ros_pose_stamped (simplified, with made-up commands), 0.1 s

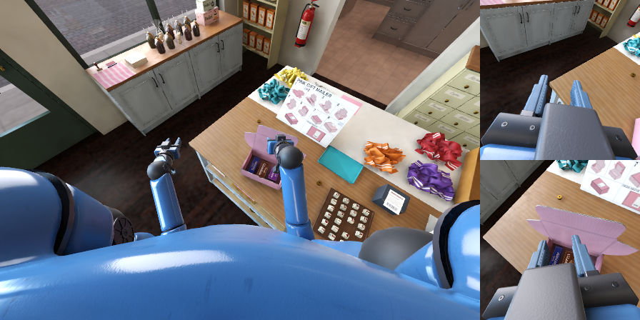R 530 -119 335, 76 8 -64, 11 -99 0, 40. L 530 359 282, 90 14 -42, 15 -99 0, 41. Base. Camera 96 5 925, 48 3 -88, 7 -100 0
right_pose: {position: {x: 0.5305, y: -0.1191, z: 0.3354}, orientation: {x: -0.905, y: -0.047, z: -0.421, w: 0.024}}
right_gripper: {position: 0.0401}
left_pose: {position: {x: 0.5295, y: 0.3595, z: 0.2824}, orientation: {x: -0.840, y: -0.063, z: -0.537, w: 0.040}}
left_gripper: {position: 0.0405}
base: {forward: 0.0000, left: 0.0000, turn_left: 0.000}

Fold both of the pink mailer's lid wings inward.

right_pose: {position: {x: 0.5303, y: -0.1191, z: 0.3356}, orientation: {x: -0.905, y: -0.047, z: -0.421, w: 0.024}}
left_pose: {position: {x: 0.5293, y: 0.3595, z: 0.2827}, orientation: {x: -0.840, y: -0.063, z: -0.537, w: 0.040}}
base: {forward: 0.0058, left: 0.0080, turn_left: -0.118}
